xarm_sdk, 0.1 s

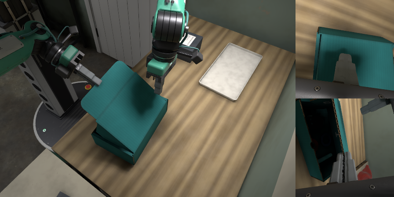R 459 -126 993, 80 16 -58, 58 3 81, 2. L 626 -32 965, 2 -22 -98, 8 -97 22, 0. Base. Camera 828 -412 1502, -32 50 -81, 85 53 -1
right.set_servo_cartesian([458.9, -126.3, 993.2, 125.6, -4.1, 98.5])
right.set_gripper_position(15)
left.set_servo_cartesian([625.7, -32.0, 964.7, 167.5, -0.3, 4.6])
left.set_gripper_position(0)
base.move(0.0, 0.0, 0.0)

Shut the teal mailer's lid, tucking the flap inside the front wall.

right.set_servo_cartesian([459.4, -126.4, 992.4, 125.7, -4.2, 98.5])
right.set_gripper_position(0)
left.set_servo_cartesian([639.0, -58.7, 941.5, 166.0, 6.9, 3.5])
left.set_gripper_position(32)
base.move(0.0, -0.1, 0.0)
